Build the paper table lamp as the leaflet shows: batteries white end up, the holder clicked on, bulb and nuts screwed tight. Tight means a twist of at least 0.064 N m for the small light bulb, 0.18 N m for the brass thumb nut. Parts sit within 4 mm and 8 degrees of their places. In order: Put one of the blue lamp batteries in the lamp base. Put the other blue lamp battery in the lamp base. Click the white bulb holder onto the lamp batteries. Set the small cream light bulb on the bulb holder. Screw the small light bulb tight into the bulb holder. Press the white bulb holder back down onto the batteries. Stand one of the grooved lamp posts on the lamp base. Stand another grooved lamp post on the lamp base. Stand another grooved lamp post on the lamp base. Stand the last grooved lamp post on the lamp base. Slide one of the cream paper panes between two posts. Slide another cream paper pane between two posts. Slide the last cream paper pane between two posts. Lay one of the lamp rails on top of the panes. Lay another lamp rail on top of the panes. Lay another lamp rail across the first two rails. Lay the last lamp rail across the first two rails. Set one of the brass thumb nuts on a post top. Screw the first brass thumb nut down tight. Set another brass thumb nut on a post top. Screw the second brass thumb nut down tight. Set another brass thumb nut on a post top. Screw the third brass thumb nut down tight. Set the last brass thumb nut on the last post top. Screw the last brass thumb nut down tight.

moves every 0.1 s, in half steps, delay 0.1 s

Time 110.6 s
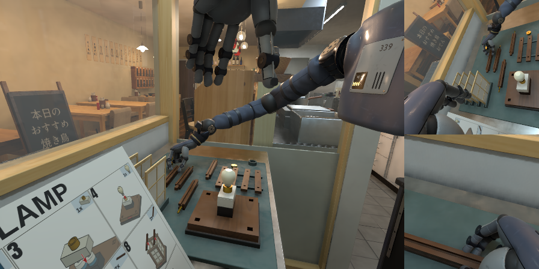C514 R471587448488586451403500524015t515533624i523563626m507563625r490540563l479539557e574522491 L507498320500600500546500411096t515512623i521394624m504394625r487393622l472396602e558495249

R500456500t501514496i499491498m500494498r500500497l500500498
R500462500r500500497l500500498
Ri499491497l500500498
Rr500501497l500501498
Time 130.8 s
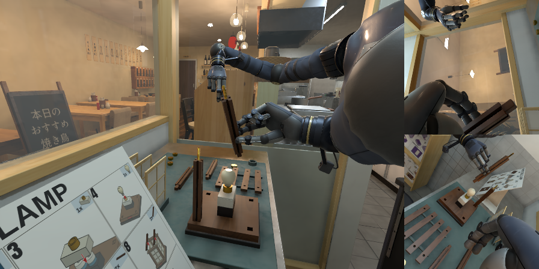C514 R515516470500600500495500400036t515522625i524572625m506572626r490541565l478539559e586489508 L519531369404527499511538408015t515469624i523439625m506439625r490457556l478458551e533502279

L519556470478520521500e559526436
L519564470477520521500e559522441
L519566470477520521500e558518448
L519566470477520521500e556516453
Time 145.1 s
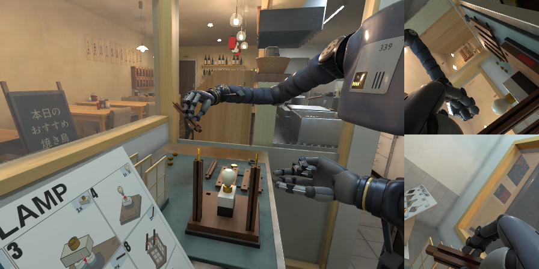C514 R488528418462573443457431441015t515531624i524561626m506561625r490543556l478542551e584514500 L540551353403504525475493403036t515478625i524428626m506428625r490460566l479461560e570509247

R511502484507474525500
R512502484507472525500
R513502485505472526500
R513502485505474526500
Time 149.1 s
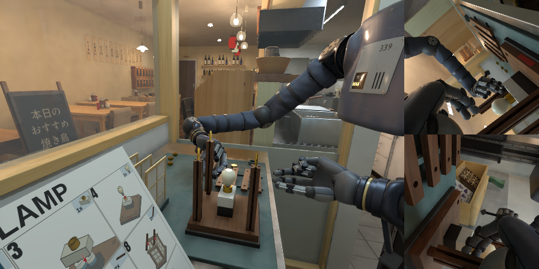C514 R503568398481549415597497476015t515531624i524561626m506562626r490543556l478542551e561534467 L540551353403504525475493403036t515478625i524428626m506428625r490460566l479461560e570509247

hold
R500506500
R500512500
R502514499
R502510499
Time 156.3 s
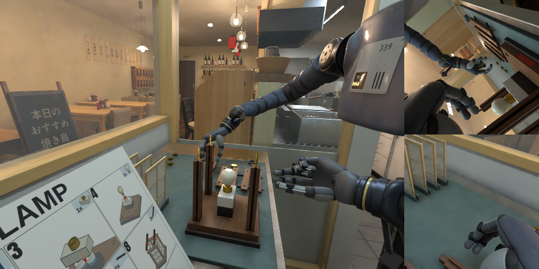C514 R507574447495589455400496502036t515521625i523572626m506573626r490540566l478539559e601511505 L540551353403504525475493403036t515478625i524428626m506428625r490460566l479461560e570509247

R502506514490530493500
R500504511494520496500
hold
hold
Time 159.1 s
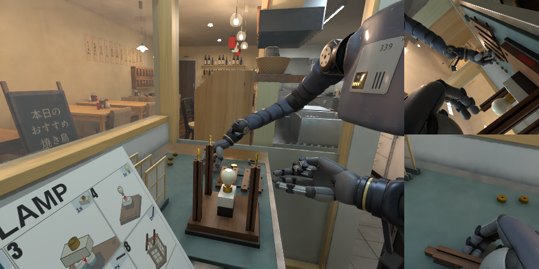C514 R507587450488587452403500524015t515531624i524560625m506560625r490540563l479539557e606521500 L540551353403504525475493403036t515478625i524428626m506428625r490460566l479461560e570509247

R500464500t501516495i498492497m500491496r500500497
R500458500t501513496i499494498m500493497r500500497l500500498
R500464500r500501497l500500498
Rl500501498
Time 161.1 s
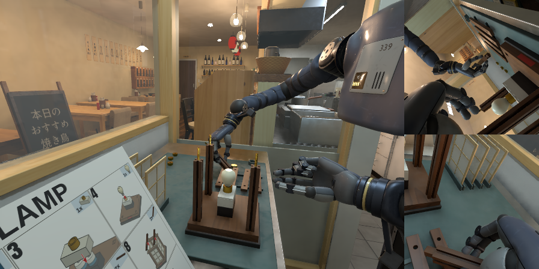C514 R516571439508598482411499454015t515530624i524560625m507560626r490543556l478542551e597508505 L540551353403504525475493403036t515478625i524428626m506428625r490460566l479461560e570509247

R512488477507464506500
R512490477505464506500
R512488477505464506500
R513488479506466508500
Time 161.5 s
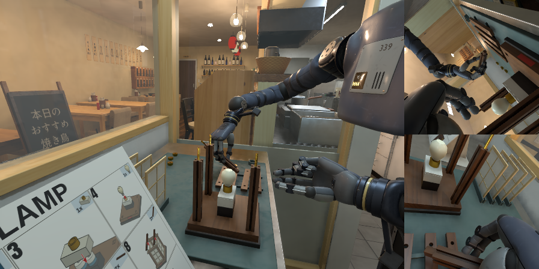C514 R519569434507599490428498431015t515530624i524560625m507560626r490543556l478542551e594508505 L540551353403504525475493403036t515478625i524428626m506428625r490460566l479461560e570509247

R512490477504466509500
R512492477501464508500
R512490477500464509500
R510490478500466511500
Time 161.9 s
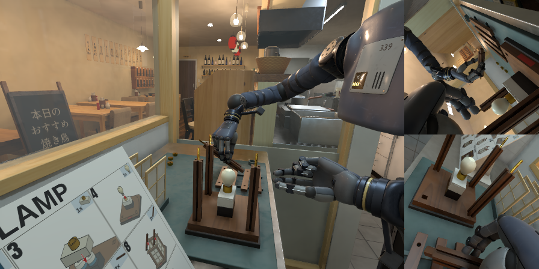C514 R521567429503600494449496414015t515530624i524560625m507560626r490543556l478542551e591510504 L540551353403504525475493403036t515478625i524428626m506428625r490460566l479461560e570509247

R512492477499466513500
R511492475498466514500
R509492476497466512500
R509494476497466512500e487504495
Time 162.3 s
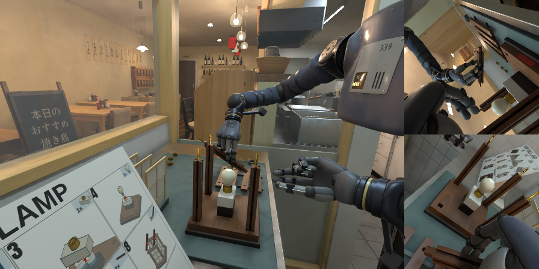C514 R523565424494600493474491404015t515530624i524560625m507560626r490543556l478542551e589511503 L540551353403504525475493403036t515478625i524428626m506428625r490460566l479461560e570509247

R509494476495466513500
R507494477493466514500
R507494477494468516500
R508496479494468516500
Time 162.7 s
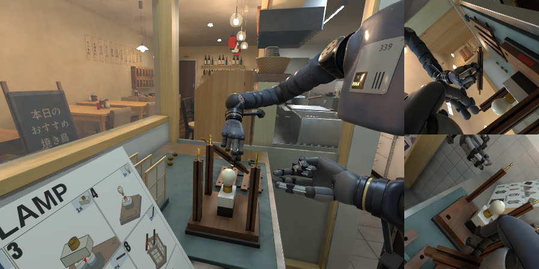C514 R525564418486598486501486401015t515530624i524560625m507560626r490543556l478542551e587513501 L540551353403504525475493403036t515478625i524428626m506428625r490460566l479461560e570509247

R509496476491468515500
R509496476489468516500
R508496479490468517500
R508496479490470517500
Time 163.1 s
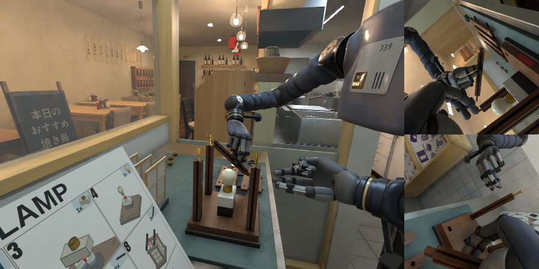C514 R526562413479595476528482406015t515530624i524560625m507560626r490543556l478542551e585516499 L540551353403504525475493403036t515478625i524428626m506428625r490460566l479461560e570509247

R510496478488470518500
R510498478486470517500
R508498479486472517500
R508496479487472519500
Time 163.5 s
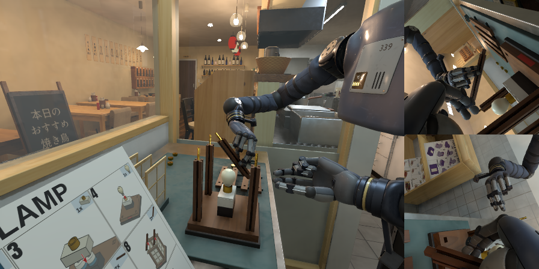C514 R528562408473588461551479417015t515530624i524560625m507560626r490543556l478542551e584519497 L540551353403504525475493403036t515478625i524428626m506428625r490460566l479461560e570509247

R510496478485472520500
R511498480484474518500
R509498481482474519500
R509498481482474519500
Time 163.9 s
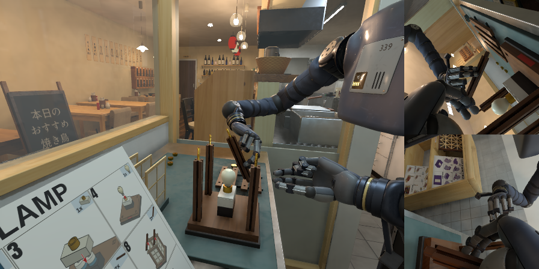C514 R530560402471578445570479432015t515530624i524560625m507560626r490543556l478542551e584523494 L540551353403504525475493403036t515478625i524428626m506428625r490460566l479461560e570509247

R508500479484474518500
R508500479484474518500
R509498481485472520500
R509498481485472520500
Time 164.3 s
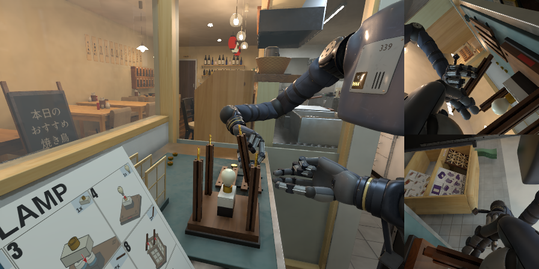C514 R532560397473566430585482451015t515530624i524560625m507560626r490543556l478542551e583528490 L540551353403504525475493403036t515478625i524428626m506428625r490460566l479461560e570509247

R508498479485474520500e484510483
R506500480487474521500
R506506480489474520500
R506522484491480515500
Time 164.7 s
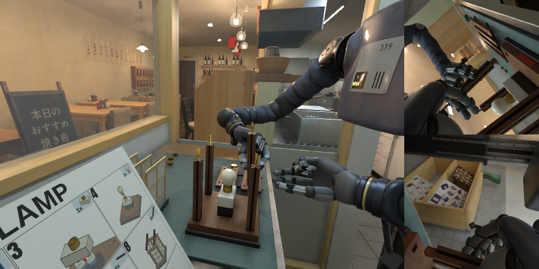C514 R534559392479554418595493471015t515530624i524560625m507560626r490543556l478542551e580531487 L540551353403504525475493403036t515478625i524428626m506428625r490460566l479461560e570509247

R503536492495486509500
R503526497
hold
Rt502513496i499493498
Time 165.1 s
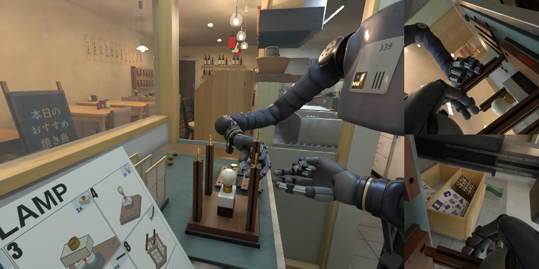C514 R535565390484550415598497480015t515530624i524560625m507560626r490543556l478542551e578534483 L540551353403504525475493403036t515478625i524428626m506428625r490460566l479461560e570509247

hold
hold
R499502498498500501500
R501504497497500499500
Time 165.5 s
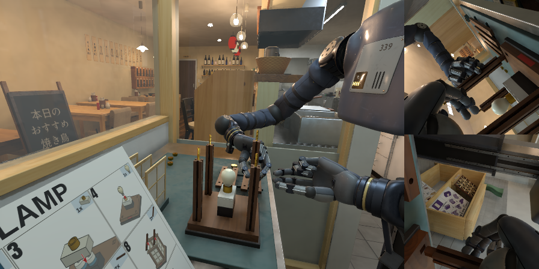C514 R535565390484550415598497480015t516530624i524561625m507560626r490543556l478542551e578534483 L540551353403504525475493403036t515478625i524428626m506428625r490460566l479461560e570509247

R502506499
R500506500
R500506500
R500508500
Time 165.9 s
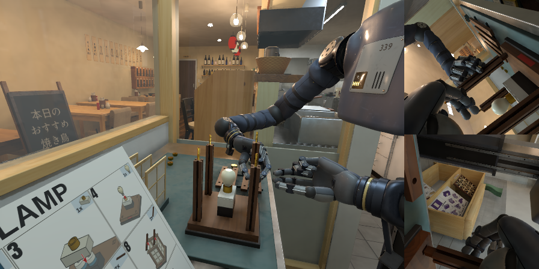C514 R535566390484549414598497480015t516530624i524561625m507560626r490543556l478542551e579535482 L540551353403504525475493403036t515478625i524428626m506428625r490460566l479461560e570509247

R500508500
R500508500
hold
hold
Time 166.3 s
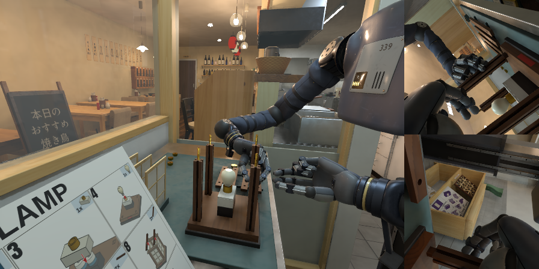C514 R535568390484549414598497480015t516530624i524561625m507560626r490543556l478542551e579535482 L540551353403504525475493403036t515478625i524428626m506428625r490460566l479461560e570509247

hold
R500506500
R500512500
R500512500
R500510500
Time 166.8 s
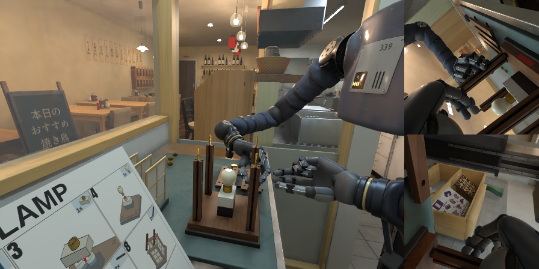C514 R535569390484549414598497480015t516530624i524561625m507560626r490543556l478542551e579536481 L540551353403504525475493403036t515478625i524428626m506428625r490460566l479461560e570509247

R500508500
hold
Rt501514496i498492497m499493497
Rt501516496i498491497m499492497
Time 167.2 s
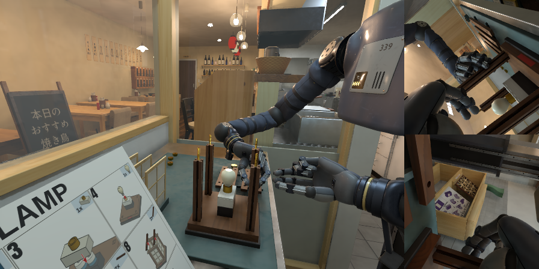C514 R535570390484549414598497480015t516530624i524560625m507560626r490543556l478542551e579536481 L540551353403504525475493403036t515478625i524428626m506428625r490460566l479461560e570509247

Rt501513497i499493498m499494498 Lt500495500i500506500m500504501
Rt501504499i500498499m500498499 Lt500494500i500507500
Rt501499500i501501500m501501500 Li500507500m500505500
Rt501498500i500502500m501502500 Lt500495500i500505500m500506500
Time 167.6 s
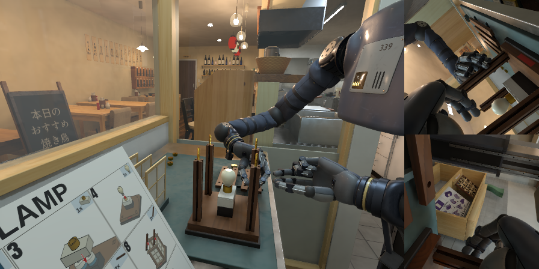C514 R535570390484549414598497480016t515529624i524561625m506561626r490543556l478542551e579536481 L540551353403504525475493403026t515474625i524434626m506431626r490460566l479461560e570509247

Rt500497500i500504500m500504500 Lt500498499i500503499m500503499
Rt500496500i500504500m500504500 Lt501491498i499506498m500505498r500500498l500500499
Rt500492500i500509501m500510500r500498503l501498503 Lt500498499i500501499m500502499r501500500l500499500
Rt500495500i500508500r500497504l500499503 Lt501494498i500503499m500504499r500500499l500500499
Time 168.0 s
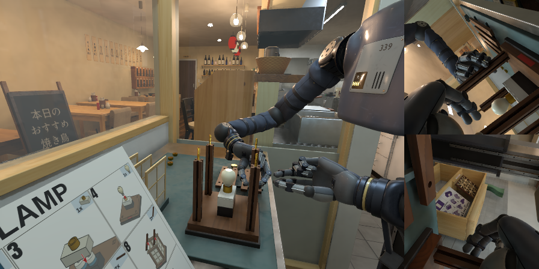C514 R535571390484549415598497480025t515525624i524565625m507565626r490543556l478542551e579536481 L540551353403504525475493403014t515467623i523440625m506437624r490460565l479461559e570509247

Rm499506499r500498507l500499504 Lt501490497i499505499m500506498r500500497l501500497
Rl500499502 Lt501488496i499506498m500506498l501500497
Rr500500504l500500502 Lt499506503i501496502m500497502r500500502l500500502
Rl501498503 Li501493502r500500502l500500502
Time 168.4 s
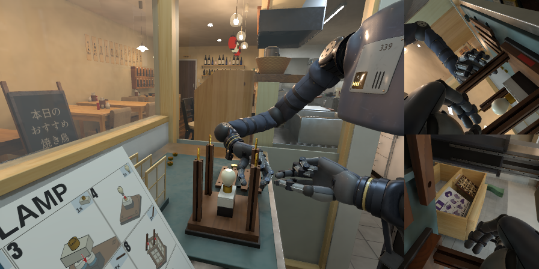C514 R535571390484549415598497480036t515521624i524572625m506573625r490540563l478540555e579536481 L540551353403504525475493403000t516458620i523445623m506443623r490460563l479461556e570509247

R502496504r500500502 Lt499510503r500500502
R504484518l501499503 Lr500500501l500500501
R507470536r500500501
R503458551
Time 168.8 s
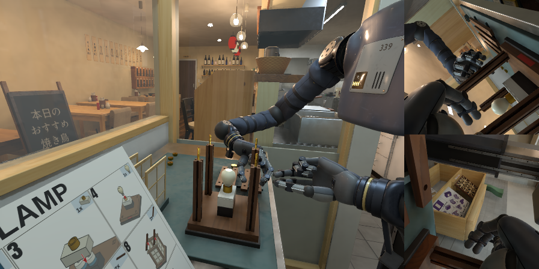C514 R535568393484549415598497479036t515521624i524572625m506573625r490540566l479539559e580535482 L540551353403504525475493403016t515469624i524437625m506437625r490460566l479461559e570509247

R493450558
R479446560
R462446558e486464524
R455444557
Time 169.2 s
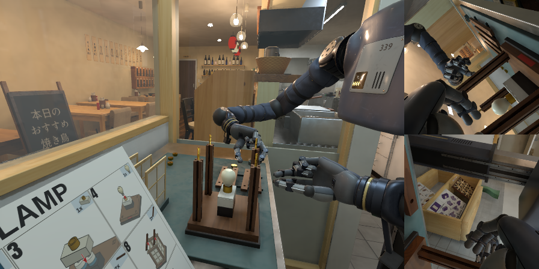C514 R533557405484549415598497479036t515521624i524572625m506573625r490540566l479539559e582528489 L540551353403504525475493403017t515469624i524437625m506437625r490460566l478461560e570509247

R456446554
R464456547
R475468533 L498496501502498499500
R488484516 L482478504507494497500
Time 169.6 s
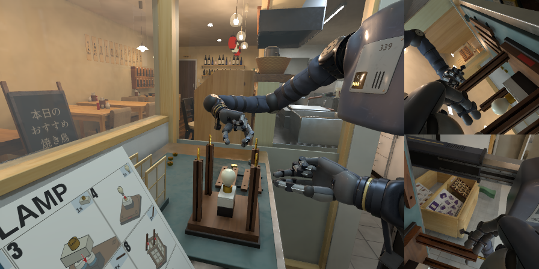C514 R524546417484549414598497480036t515521624i524572625m506573625r490540566l479539559e577522492 L540551353403504524475493403017t515469624i524437625m506437625r490460566l478461560e570509247

R495496504 L465458509514488492500
L449442514521482488500e473500514
L441434515525478487500e465502520
L440432518524476485500e462506523
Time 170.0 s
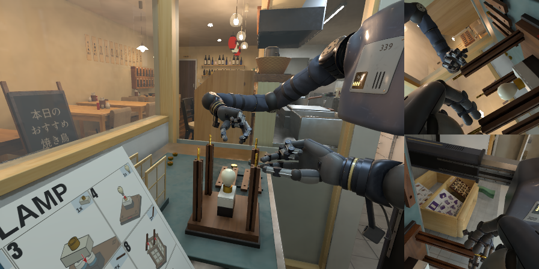C514 R523545418484549415598497480036t515521624i524572625m506573625r490540566l479539559e576521492 L531541355401508515486507401017t515469624i524437625m506437625r490460566l479461560e567509249

L442436517524476485500e458508529
L444446516522478486500e456508533
L461468511516484491500e468506525
L485488505
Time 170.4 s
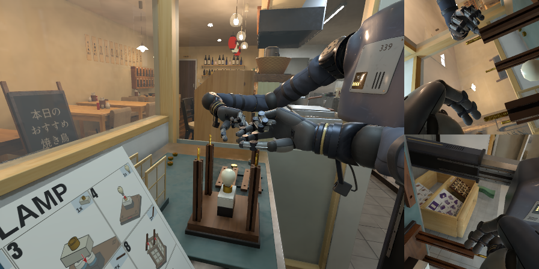C514 R523545418484549415598497480036t515521624i524572625m506573625r490540566l479539559e577521492 L518529358402518500504524403017t515469624i524437625m506437625r490460566l479461560e558510255

hold
hold
L502500499500500500500
hold
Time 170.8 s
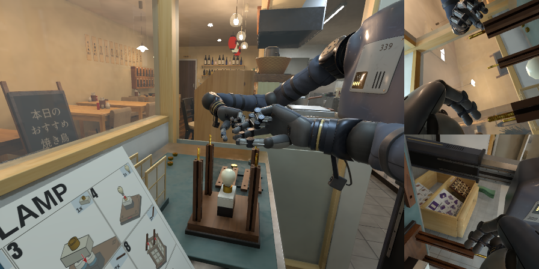C514 R523545418484549415598497480036t515521624i524572625m506573625r490540566l479539559e577521492 L517528358402518499506525403017t515469624i524437625m506437625r490460566l479461560e556511256

hold
L485498507508492488500
L473496512514484476500
L467496515515482474500
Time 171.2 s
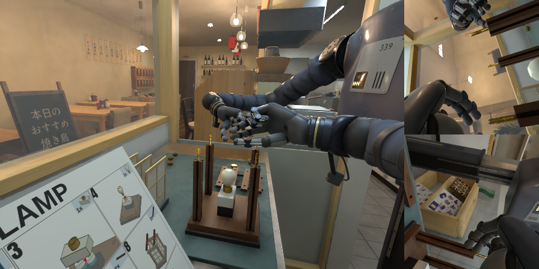C514 R523545418484549415598497480036t515521624i524572625m506573625r490540566l479539559e576521492 L515528359403525495512529405017t515469624i524437625m506437625r490460566l479461560e555511258

L465496515515482474500
L463494516516480473500
L463494516516480473500
L461496515516480473500
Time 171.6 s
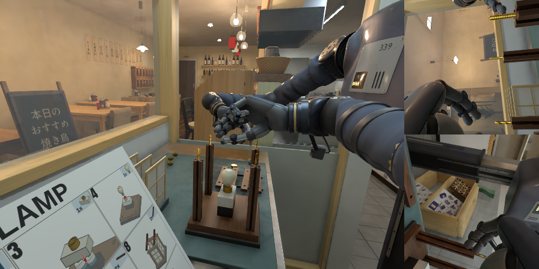C514 R523545418484549415598497480036t515521624i524572625m506573625r490540566l479539559e577521492 L507528362412545486532535412017t515469624i524437625m506437625r490460566l479461560e548513266

L459494516516482473500e468494536
L457494517516482473500e470492535
L456496515516480473500e472496536
L455496516515480476500e474496536
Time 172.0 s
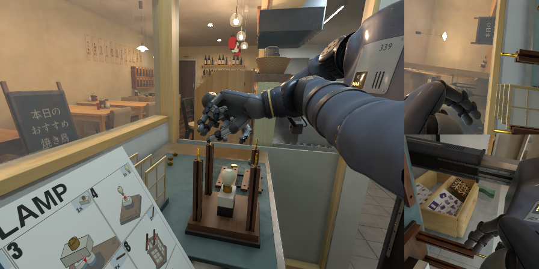C514 R523545418484549415598497480036t515521624i524572625m506573625r490540566l479539559e577521492 L499528365426565481552537423017t515469624i524437625m506437625r490460566l479461560e541513274

L454496519515482476500
L454496519516482473500
L455498516516482473500
L455502516516482473500
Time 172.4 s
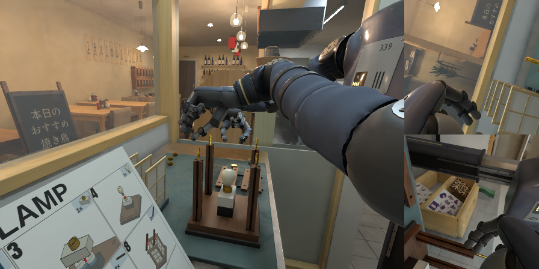C514 R523545418484549415598497480036t515521624i524572625m506573625r490540566l479539559e577521492 L489528369444581480570533436017t515469624i524437625m506437625r490460566l479461560e535512282

L454506514516480473500
L456508513517480475500
L458512514515482476500
L458518514515482474500
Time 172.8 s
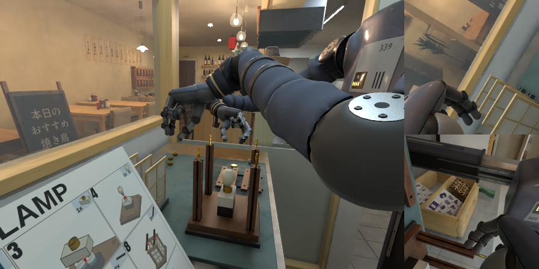C514 R523545418484549415598497479036t515521624i524572625m506573625r490540566l479539559e577521492 L480530373465592485584524451017t515469624i524437625m506437625r490460566l479461560e532513290

L459520512516482473500e490498531
L461524511517480475500
L463528510515480476500
L467530510515482476500
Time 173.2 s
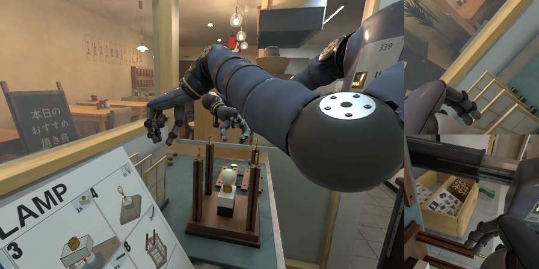C514 R523545418484549415598497479036t515521624i524572625m506573625r490540566l479539559e577521492 L471536376487599493594510466017t515469624i524437625m506437625r490460566l479461560e530513298

L471528509514484478500
L482518504508492488500
L496506500503498497500
L502500499
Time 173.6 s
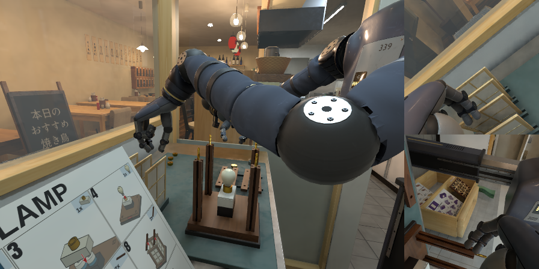C514 R523545418484549415598497480036t515521624i524572625m506573625r490540566l479539559e577521492 L467541377500600500597500476017t515469624i524437625m506437625r490460566l479461560e529514303

hold
L500504500
L502524499
L502544499
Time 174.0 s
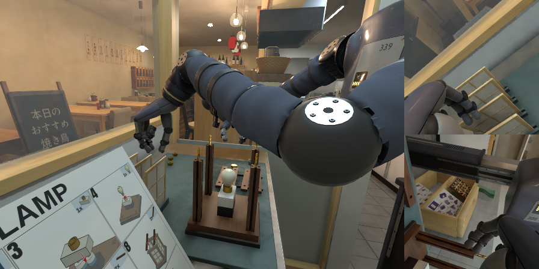C514 R523545418484549414598497480036t515521624i524572625m506573625r490540566l479539559e577521492 L467542377500600500597500476017t515469624i524437625m506437625r490460566l479461560e529514303

L502550499
L502544499501500502500
L502526499
hold
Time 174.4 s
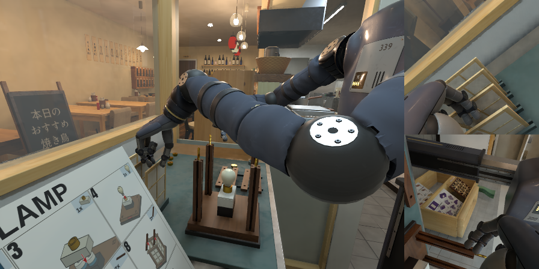C514 R523545418484549415598497480036t515521624i524572625m506573625r490540566l479539559e577521492 L467552377500600500597500475017t515469624i524437625m506437625r490460566l479461560e532519303

hold
Lt500496500i500504500m500505500
Li500505500
Lt500496500i500505500m500506500
Lt500496500i500505500m500506500
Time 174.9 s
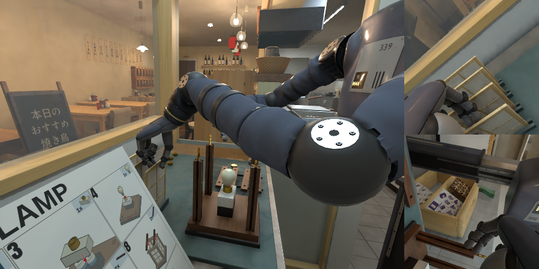C514 R523545418484549414598497480036t515521624i524572625m506573625r490540566l479539559e577521492 L467552377500600500597501475011t515466624i524440626m506441626r490460566l479461560e532520303

Li500505500m500506500
Lt500497501i500506500m500505500
Lt499500500i500503500m500501499
Lt501493497i499503498m500503497r500500499l500500499
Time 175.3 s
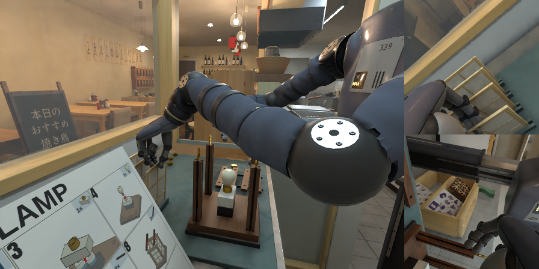C514 R523545418484549414598497480036t515521624i524572625m506573625r490540566l479539559e577521492 L467552377499600500597501475002t515464625i524446626m506447626r490460566l479461560e532520303

Lt502485494i498505497m500506496r500500497l501500497
Lt502481492i498507496m499508496
L500498500t502483494r500500497l501499497
L500486500r500500497l501500497
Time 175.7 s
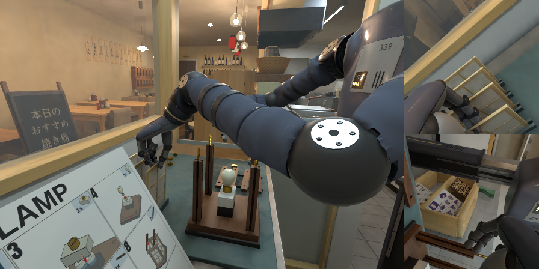C514 R523545418484549415598497480036t515521624i524572625m506573625r490540566l479539559e577521492 L467552377499600500597501475000t515462624i523447625m507447625r490460563l479461557e532520303

L500470500m500508496r500500497l500500498
L500460500r500500497l500500498
L500458500e487476499
L500474500r500499497l500499498
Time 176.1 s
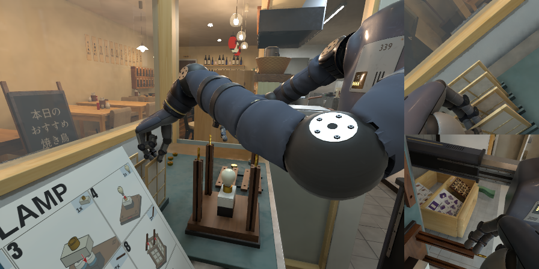C514 R523545418484549414598497480036t515521624i524572625m506573625r490540566l479539559e577521492 L467547377499600500597501476000t515461624i523447625m507447625r490460560l479461554e531518303

L500492500
hold
Lr499499499l500499499
L502494499
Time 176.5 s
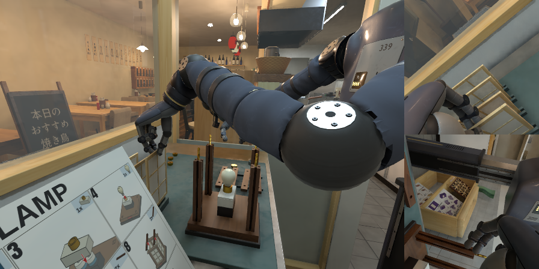C514 R523545418484549414598497480036t515521624i524572625m506573625r490540566l479539559e576521492 L467543377499600500597501475000t515461624i523447625m507447625r490459557l479460552e530515303

L510472498498498501500
L515446495498494501500r500499499l500499499
L524422496498492501500
L529406496498492501500
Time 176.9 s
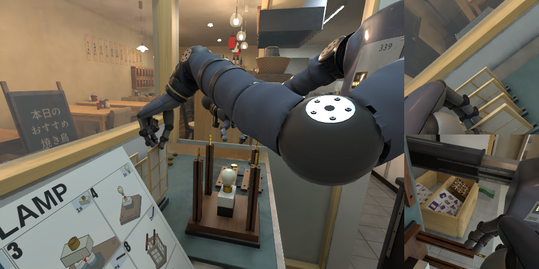C514 R523545418484549414598497480036t515521624i524572625m506573625r490540566l479539559e576521492 L469537377499600500597501478000t515461624i523447625m507447625r490458557l478458551e529513303

L531400495496492502500
L532400494496492502500
L537402494498492501500e481446511
L543404494497494499500e480432504
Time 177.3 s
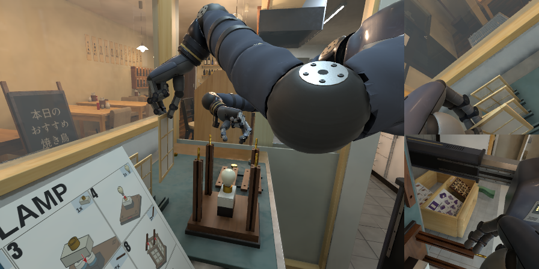C514 R523545418484549414598497480036t515521624i524572625m506573625r490540566l479539559e576521492 L476516376497600498599502484000t515461624i523447625m507447625r490458556l478458551e525505304

L554412493497496499500e483416490
L567422492498496501500e488408479
L581434490e496410471
Re500496500 L591448488499502498500e502414471
